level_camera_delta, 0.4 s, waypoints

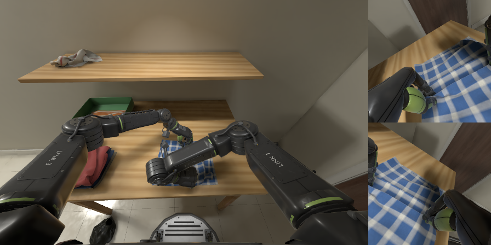R 14 582 215, -1 99 16, 100 0 7, 0, tips 12 46 124, 22 47 125, 3 55 125, -12 47 122, -28 49 109. L 6 584 383, 1 99 -17, -100 0 -7, 0, tips 14 -36 125, 20 -50 125, 5 -53 124, -12 -47 121, -28 -49 109. Base. Head 0 46. Camera 603, 0 72 69, 100 0 0

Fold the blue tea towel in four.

R498475498500500500500t507529486i497484492m501491496r500500500l500500500 L498474499500499499499t504468486i500517493m500504498r500500500l500499500 B500500500
